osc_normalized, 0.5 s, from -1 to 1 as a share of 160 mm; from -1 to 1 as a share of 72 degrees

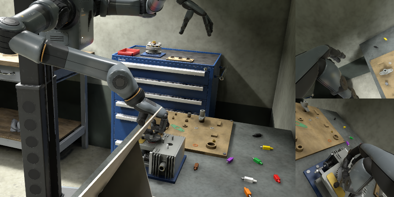R 477 -484 88, 4 3 -100, 98 19 4, 0, tips 17 36 107, 25 57 109, 6 44 66, -13 41 59. L 606 -11 363, 0 0 -100, -100 0 0, 96, tips 17 13 122, 29 -106 123, 6 -107 125, -18 -107 121. Base. Camera 523 -1417 522, -7 95 -32, 99 9 4

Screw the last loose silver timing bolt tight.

[-0.009, -0.005, 0.001, 0.002, 0.002, -0.643, 1.00, 0.000, 0.016, -0.010, -0.006, -0.011, -0.010, 0.000, 0.006, -0.006, -0.001, 0.005, -0.007, 0.000, 0.000, 0.000, 0.000, 0.000, 0.000, -1.00, 0.000, 0.000, 0.000, 0.000, 0.000, 0.000, 0.000, 0.000, 0.000, 0.000, 0.000, 0.000, 0.000, 0.000, 0.000]
